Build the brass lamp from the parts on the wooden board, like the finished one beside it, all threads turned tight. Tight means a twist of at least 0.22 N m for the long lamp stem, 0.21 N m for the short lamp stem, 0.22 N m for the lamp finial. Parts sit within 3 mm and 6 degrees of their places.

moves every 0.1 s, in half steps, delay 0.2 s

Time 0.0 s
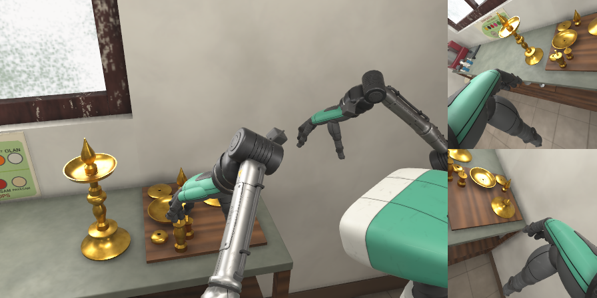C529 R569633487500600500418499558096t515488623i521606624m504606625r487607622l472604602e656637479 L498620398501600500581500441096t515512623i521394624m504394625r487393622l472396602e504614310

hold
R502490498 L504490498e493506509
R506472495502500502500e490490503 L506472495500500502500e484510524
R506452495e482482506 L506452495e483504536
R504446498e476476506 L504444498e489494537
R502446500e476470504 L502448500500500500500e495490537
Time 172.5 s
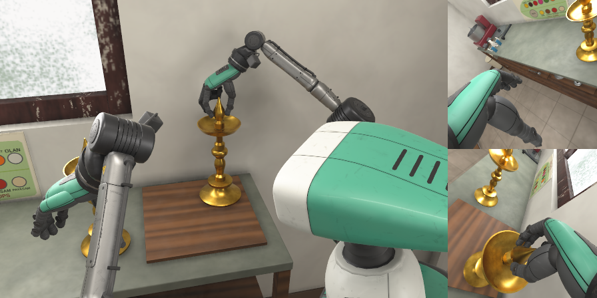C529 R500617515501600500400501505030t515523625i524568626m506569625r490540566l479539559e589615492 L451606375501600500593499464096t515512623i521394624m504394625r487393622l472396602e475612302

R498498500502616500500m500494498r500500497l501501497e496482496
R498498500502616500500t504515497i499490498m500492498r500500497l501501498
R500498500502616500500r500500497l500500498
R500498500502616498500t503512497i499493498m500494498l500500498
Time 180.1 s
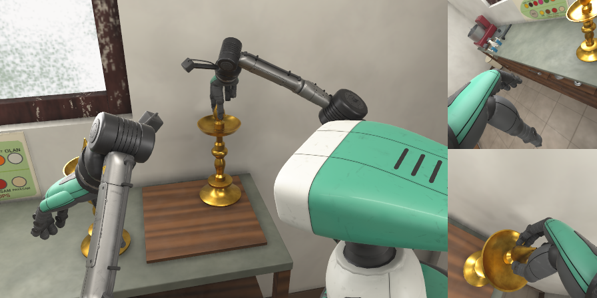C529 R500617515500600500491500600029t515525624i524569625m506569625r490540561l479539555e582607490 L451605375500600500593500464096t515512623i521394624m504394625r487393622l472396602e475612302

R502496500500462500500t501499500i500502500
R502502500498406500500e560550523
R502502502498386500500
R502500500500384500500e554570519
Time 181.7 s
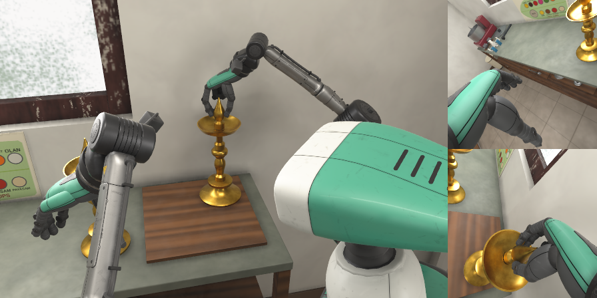C529 R500617514500600499417501555028t515526624i524568626m506569625r490540563l479539557e591615492 L451605375500600500593500464096t515512623i521394624m504394625r487393622l472396602e475612302

R500498500502616498500i499491498l500500498
R500498500502608498500t501508499i499496499m500496499r500500499l500500499e438448485
R500498500502594498500t500501500i500501500m500500499r500500502l500500501
R500498500502580498500t500499500m500501500r500500502e450446476
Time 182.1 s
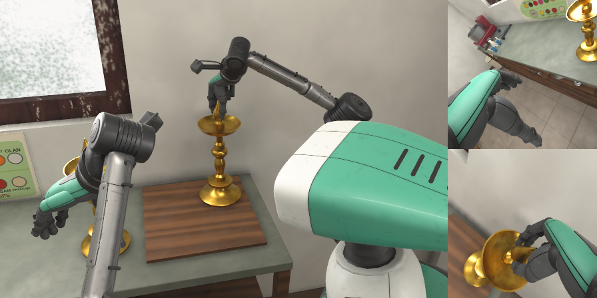C529 R500618515500600499482501598028t515525624i524567626m506568625r490540561l479540555e582607490 L451606375500600500593500464096t515512623i521394624m504394625r487393622l472396602e475612302

R500498500500540498500t500499500i500502500m500502500e482452480
R502498500500470500500t501498500i500502500m500502500
R502500498498412500500i500503500m500502500
R502502500500388500500e563572527
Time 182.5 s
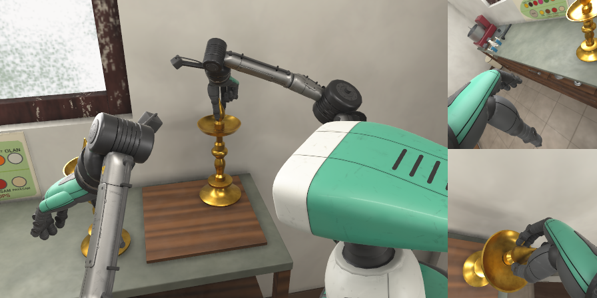C529 R500617515500600500513500599032t514523624i525570626m506571625r490540563l479540556e576600487 L451606375501600500593499464096t515512623i521394624m504394625r487393622l472396602e475612302

R502500500500384502500
R502500502500382502500i499501500r500500502l500500501
R502498500498382502500t500499500l500499502
R502500500498384502500r500500502l500499502
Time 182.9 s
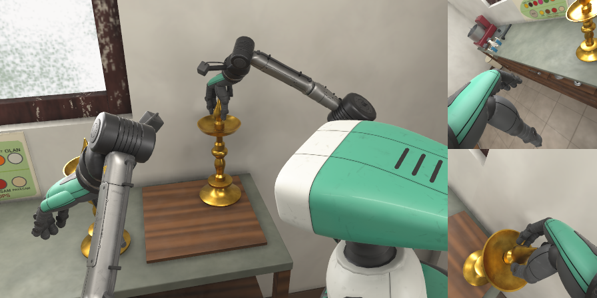C529 R500618515501600500440501580035t515522624i525572626m506572625r490540563l479540556e588610491 L451606376501600500593499464096t515512623i521394624m504394625r487393622l472396602e475612302

R502498500498384502500t500505500i500494500m500495500r500500502l501499502
R502498500498382502500t500504499i500497499m500498499r500500501l501500501
R500498500498424502500t500501500i500498500m500498500r500500501
R500500500500512502500t500503499i500497499m500497499
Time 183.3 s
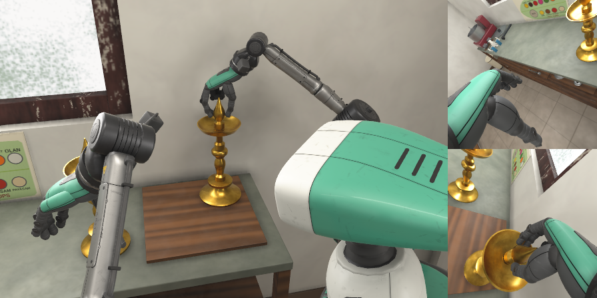C529 R501617515501600500400501500031t515524624i524570626m506570625r490540566l479539559e589614492 L451606375500600500593500464096t515512623i521394624m504394625r487393622l472396602e475612302

R500500498502584500500t500510498i499494499m500495499r500501498l500501498
R500498498502612500500t501516497i499492499m500493498r500500497l500500497
R500498500502616500500t503515497i499492499m500492498r500500497l501500497e502492498
R498498500502616500500i499492498r500500497l501500498
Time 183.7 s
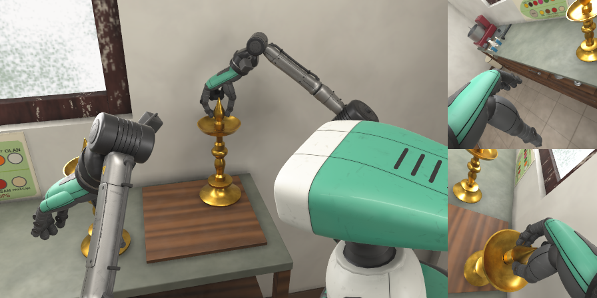C529 R500618514501600500406501535028t513525624i524568625m506570625r490540564l479540557e591616492 L451605375500600500593500464096t515512623i521394624m504394625r487393622l472396602e475612302

R498498500502618500500r500500497l501501498e463466495
R500498500502618500500m499492497r500500497l500500498
R500498500502610500500t502508498i499496499m500496498r500500499l500500499e441452487
R500498500502594498500t500501500i500499500m500499500r500500501l500500501
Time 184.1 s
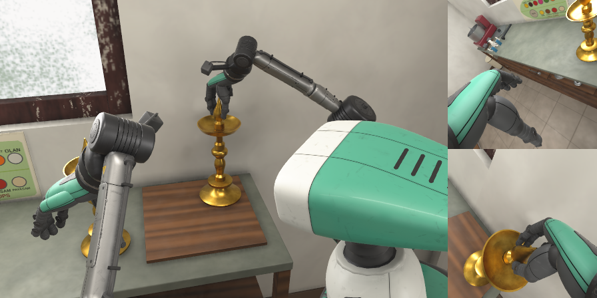C529 R500618515500600499462500593028t514525624i524568625m506569625r490540560l479540555e585610491 L451605375500600500593500464096t515512623i521394624m504394625r487393622l472396602e475612302

R500498500502580498500t500499500i500501500m500501500e448446477
R500498500500548498500t500499500i500502500m500502500e476446476
R502496500500478500500t501498500i500502500m500502500r500500501
R502498500498416500500t501498500i500503500m500503500
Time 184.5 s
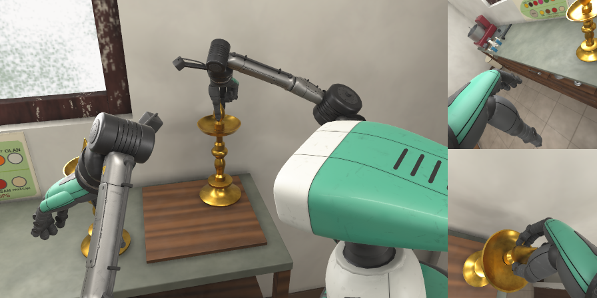C529 R500618515500600500514500599031t514523624i524569626m506570626r490540561l479540555e577603488 L451606375501600500593499464096t515512623i521394624m504394625r487393622l472396602e475612302

R504502500498388500500t500498500e565570526
R502502500500384502500i500503500r500500501l500499501
R500502500500382502500t500499500i500501500r500500502l500500502
R500498500500382502500l500500502
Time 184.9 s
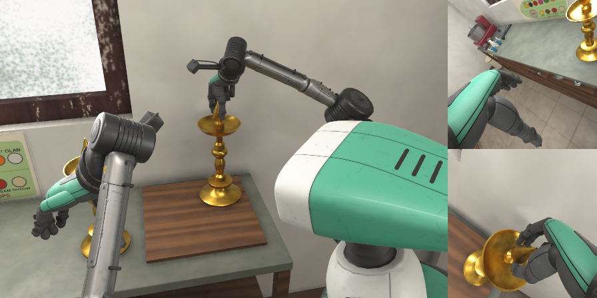C529 R500618515501600499451501587037t514521624i524573626m506573626r490540562l479540556e588610491 L452605376500600500593500464096t515512623i521394624m504394625r487393622l472396602e475612302

R502498500498382502500t501500500i499500500m500499500r500500502l500500502
R504498500498384502500t501505500i499494500m500495500r500500502l500499502
R502498500498384502500m500495500
R500498500498400502500t500504500i500495500m500495500
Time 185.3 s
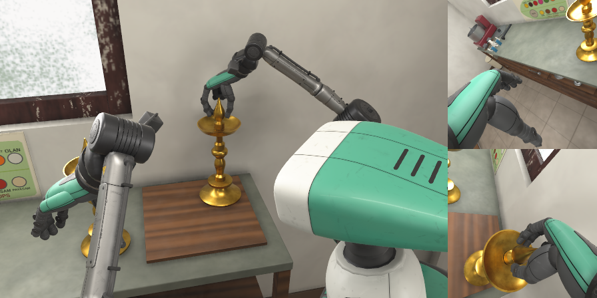C529 R501618514501600500403501523034t515522624i524572626m506572626r490540565l478539559e591615492 L451605375500600500593500464096t515512623i521394624m504394625r487393622l472396602e475612302

R500498500500442504500t500503499i500497499m500498499
R502500500500480502500t500509498i500496499m500496498r500501498l501501498
R502500500t499512497m500496498r500500497
Rt499510498l501501497
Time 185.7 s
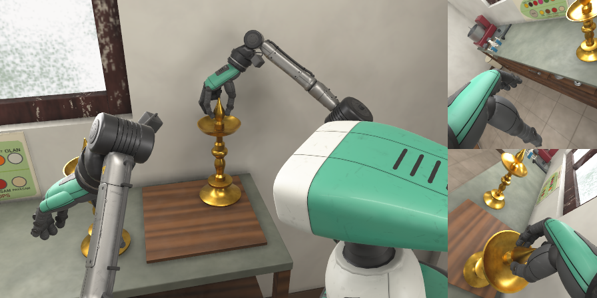C529 R501617514500600500403500477029t516524624i524568625m506569625r490540565l479539559e587614492 L451606375501600500593499464096t515512623i521394624m504394625r487393622l472396602e475612302

R500500500500518500500t499510498i499495499m500494499r500500497
R500500500500560500500r500500497l500500498
R500498500502596498500r500500497l500500498
R498500502502614498500t500511498m499494498r500500497l500500498e524504498
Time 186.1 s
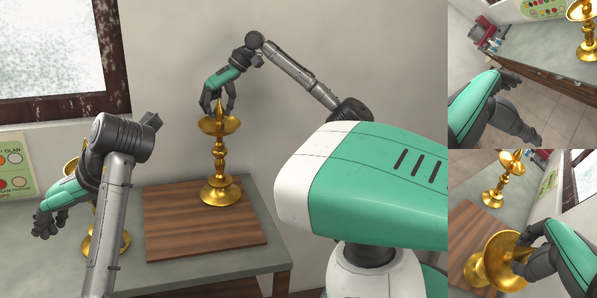C529 R501618514500600500401500486028t515525624i524567625m507569625r491540562l479540556e587614492 L451606375501600500593499464096t515512623i521394624m504394625r487393622l472396602e475612302

R498500502502616500500t501513497i499494498m499493497l500501498
R500498502500616500500t501515496m499492497r499501497l500501498
R500498502500616500500i499494498l500501498
R500498502502618500500e451454490
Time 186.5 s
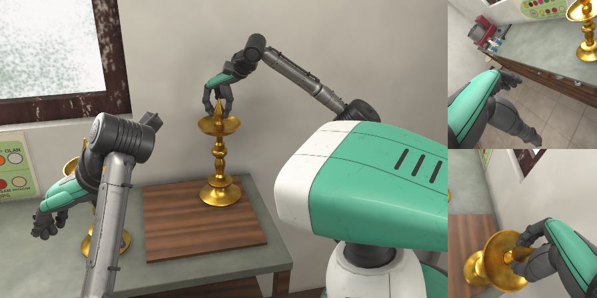C529 R500618514501600500426501568028t515526624i524567625m506569625r490540558l479541553e590614491 L451606375501600500593499464096t515512623i521394624m504394625r487393622l472396602e475612302

R502498502502612500500t500509498i500496499m500495499
R502496502502596500500t500502500i500499500m500499500r500500501l500500501
R500498500500582498500t500499500i500501500m500501500e446456481
R502498500500552498500t500499500i500502500m500502500e472446476
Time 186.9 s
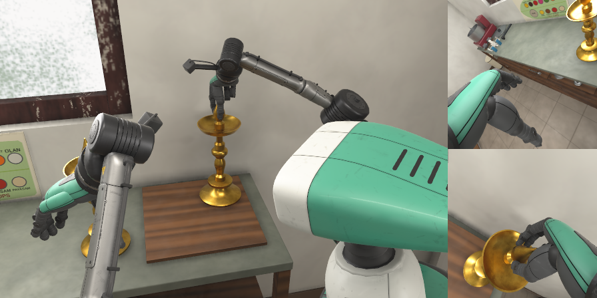C529 R500618515500600500487500599028t516525624i524568625m506569625r490541557l478541552e583607490 L451606375501600500593499464096t515512623i521394624m504394625r487393622l472396602e475612302

R502498500500484500500t500498500i500503500m500502500
R502500500500420502500t500498500i500503500m500502500
R502502500498388502500r500500501l501499501e567566526
R502500500498382500500i500502500r500500502l500500502
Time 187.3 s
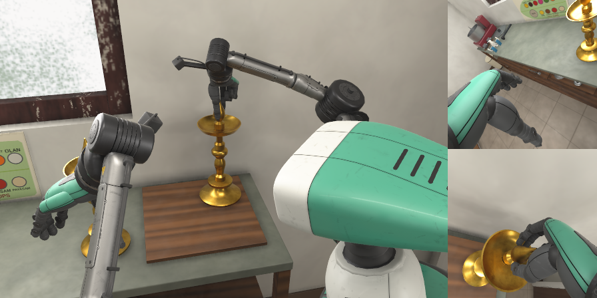C529 R500617515501600500501500600033t515523624i524570625m506572626r490541558l478541553e578600487 L451606375501600500593499464096t515512623i521394624m504394625r487393622l472396602e475612302

R502500500500382500500t500499500r500501504l501499505
R500498498500382502500r500500504
R500498498498382504500r500500504l500500502
R502498500498384504500t500504500i500497500m500495500r500499504l500499503
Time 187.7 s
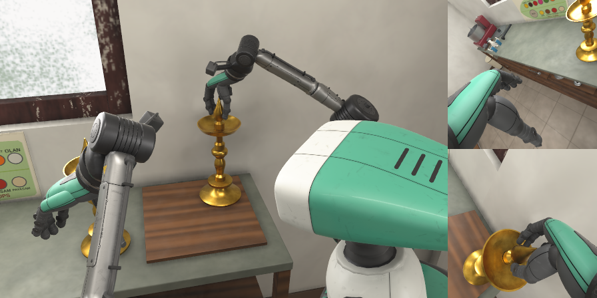C529 R500618515502600500428501569036t515521624i524573625m506573626r490541561l479540556e590612491 L451606376501600500593499464096t515512623i521394624m504394625r487393622l472396602e475612302

R502500502498384502500t500505500i500495500m500494500
R502498500498410502500t500505500
R500498498500492502500t500501500i499500500m500498499
R500500500500570502500t500508498i499499499m500496498r500500499l500500498
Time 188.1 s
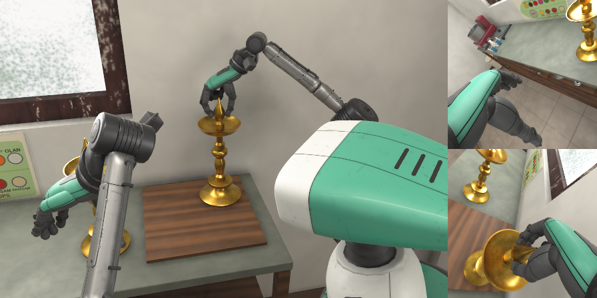C529 R500618515501600500401501490030t516524625i524569625m506569626r490540566l478539560e588614492 L451606376501600500593500464096t515512623i521394624m504394625r487393622l472396602e475612302

R500498500502610502500t501512497i499496499m500495498r500500497l501500497
R500498500502616500500t502513497m500494498
R498498500502618500500t502513497i499494499m500493498r500500497l501501497e486480497
R498498500502618500500t502514496m500492497r500500497
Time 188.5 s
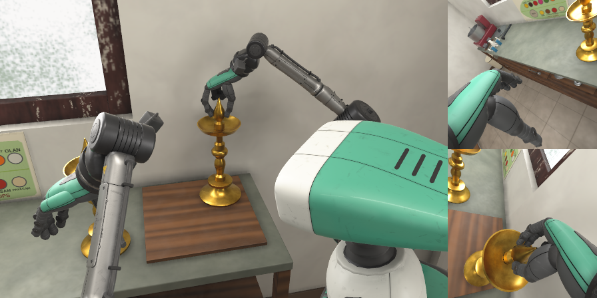C529 R501618515501600500413501550029t514526624i523569625m506569625r490540563l479539557e592616492 L452605375500600500593500464096t515512623i521394624m504394625r487393622l472396602e475612302

R498496500502618500500r500500497l501500498
R500496500502612500500t501509498i500496499m500495498r500500499l500500499e439452487
R500496500502596498500t500502500i500499500m500499500r500500501l500500501
R500496500502582498500t500499500i500501500m500501500e448448479
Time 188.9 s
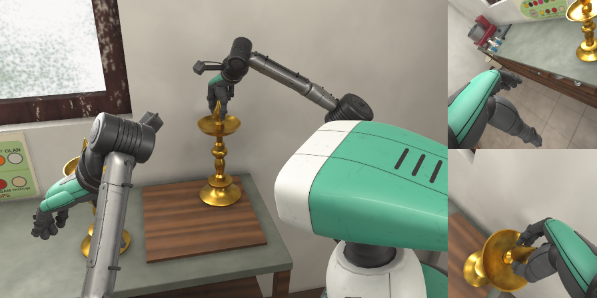C529 R500618515500600500477500597028t514525624i523568625m506569625r490540560l479539555e583608490 L451606375500600500593500464096t515512623i521394624m504394625r487393622l472396602e475612302

R500496500500560498500t500499500i500502500m500502500e466442475
R502496500500494500500t501498500i500503500m500502500r500500501
R502500500500426500500m500502500
R502504500498390500500i500501500e567568526
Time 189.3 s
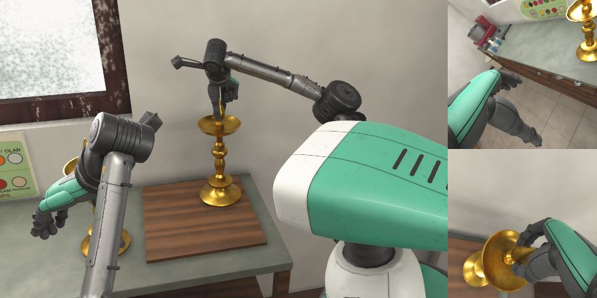C529 R500617515500600500517500599032t514523624i524570625m506571625r490540562l479540556e576600487 L451605375501600500593500464096t515512623i521394624m504394625r487393622l472396602e475612302

R502500500498382500500t500499500m500501500
R502500500500382502500t501499500r500500502l500500502
R500498500500382502500i500501500
R502498500498384502500r500500502
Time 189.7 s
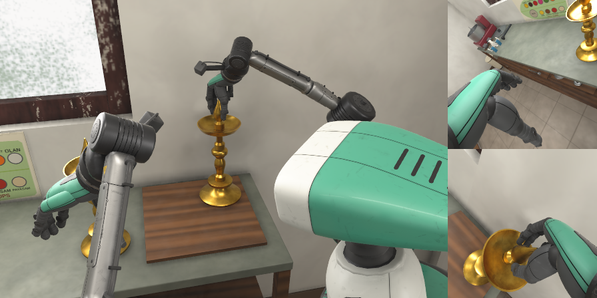C529 R500618515501600500437501578035t514522624i524572625m506573626r490540563l479540557e589612491 L451606376501600500593499464096t515512623i521394624m504394625r487393622l472396602e475612302

R502498500498384502500t500503500i500497500m500496500r500500502l500500502
R502500500498382502500t500505500i500496500m500494500
R500500500498402504500i500496500
R500498500498484502500t500502500i500499500m500498499
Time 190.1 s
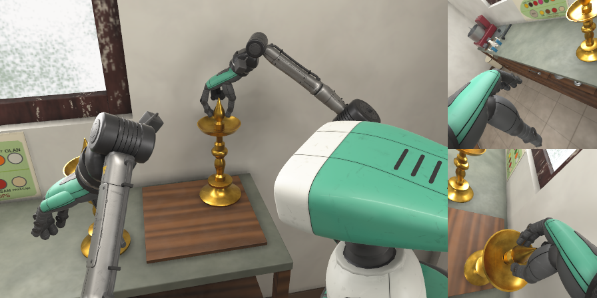C529 R501618515501600500400501506031t515524624i524570625m506570626r490540566l479539559e590615492 L451605375500600500593500464096t515512623i521394624m504394625r487393622l472396602e475612302

R500498498500566500500t500508498i499498499m500497498r500501498l500500498
R500498498502608500500t501515496i499495498m500494497r500500497
R500498500502616500500t503514497i499495499l501500497e512494497
R498498500502618500500t503514497i499494499m500493498r500500497
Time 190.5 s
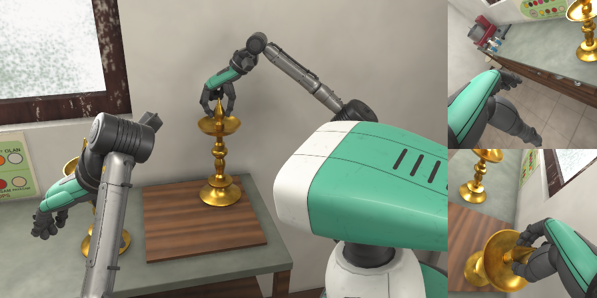C529 R501618514501600500404501529029t514525624i523569625m506569625r490540564l478540558e591616492 L451606375501600500593499464096t515512623i521394624m504394625r487393622l472396602e475612302

R498498500502618500500r500500497l501501498
R498498500502618500500t502514497i499492499m499492498r500500497l500500498
R500498500502614500500t502510498i500495499m500494499
R500498500502600498500t501503499i500499499m500498499r500500501l500500501e438456485
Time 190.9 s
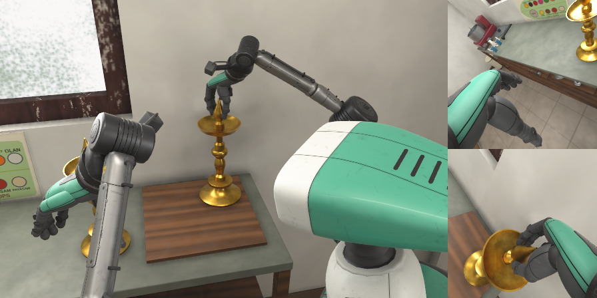C529 R500618515500600499456501590028t514526624i523569625m506569625r491540561l479540555e586611491 L451606375501600500593500464096t515512623i521394624m504394625r487393622l472396602e475612302

R500498500502586498500t500499500i500501500m500501500e444452481
R500496500502566498500t500499500i499502500m500502500e463440473
R500496500502500498500t500499500i500502500m500502500e511466487
R502498500500430500500t501498500i500502500m500502500e551520512
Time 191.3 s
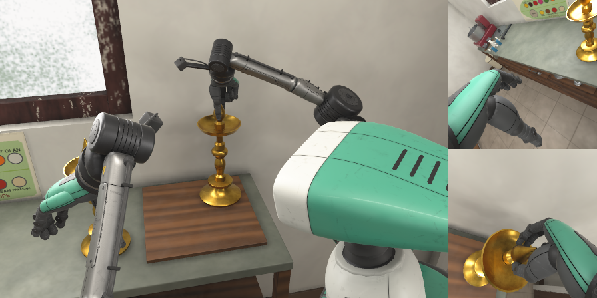C529 R500618515500600500516500599032t514524624i524570625m506571626r491540562l479540556e576601487 L451606375500600500593500464096t515512623i521394624m504394625r487393622l472396602e475612302

R502502500498392500500i500501500e565564526
R504502502498384502500
R502500502500384502500t500499500r500500502l500499501
R500498498500384502500l500500502
